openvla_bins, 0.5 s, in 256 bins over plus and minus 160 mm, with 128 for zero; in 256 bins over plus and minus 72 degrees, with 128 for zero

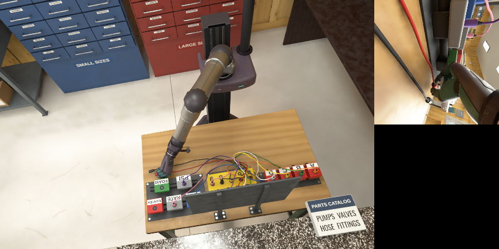R -157 276 1472, -68 47 57, 16 84 -51, 3, tips 15 34 124, 16 61 126, 7 44 66, -10 42 58, -21 41 53. Base. Camera 1408, -12 -50 -86

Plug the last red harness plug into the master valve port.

58 128 109 128 128 128 0 128 128 128 128 128 128 128 128 128 128 128 128 128 128 128 128 128 128
